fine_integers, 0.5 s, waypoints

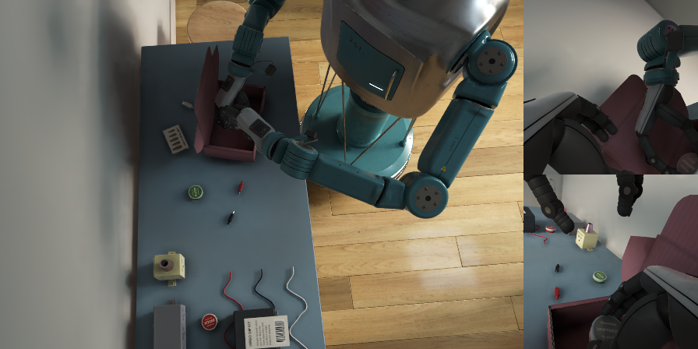R 472 -172 108, 11 40 -91, 99 -15 5, 35, tips 16 19 124, 21 67 125, 4 71 126. L 511 -116 222, 6 -56 -83, -3 83 -56, 52, tips 15 -13 125, 21 -80 126, 4 -80 125. Base. Camera 822 281 1221, -24 -25 -94, -70 71 -1
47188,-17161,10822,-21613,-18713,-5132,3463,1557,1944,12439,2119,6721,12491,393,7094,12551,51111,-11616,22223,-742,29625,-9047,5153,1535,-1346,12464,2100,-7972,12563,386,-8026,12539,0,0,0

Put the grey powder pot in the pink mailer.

47301,-16748,5888,-21603,-18734,-5135,1976,1577,2714,12321,2101,6425,12417,387,6551,12433,51124,-11609,22209,-743,29627,-9048,5175,1541,-1331,12464,2101,-8004,12562,382,-8041,12540,8,2,1
